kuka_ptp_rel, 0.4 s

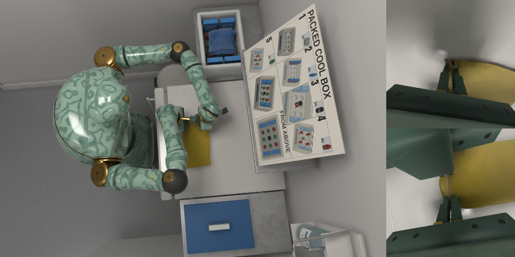R joints 137 14 -108 124 -117 84 -97, 452 -17 22, 36 2 -93, 4 -100 0, 4. L joints 116 7 -93 79 -110 113 37, 521 -17 19, -17 0 -99, 3 -100 -1, 9. Torso joints 156. Base. Camera 470 -306 1277, 1 21 -98, 100 -5 0

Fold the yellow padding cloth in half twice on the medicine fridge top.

R: PTP_REL {A1 1.61, A2 0.76, A3 1.54, A4 -0.49, A5 2.68, A6 1.16, A7 -1.94}
R: GRIP(1.8)
L: PTP_REL {A1 2.22, A2 0.04, A3 0.61, A4 -0.04, A5 1.01, A6 1.79, A7 -0.74}
L: GRIP(4.4)
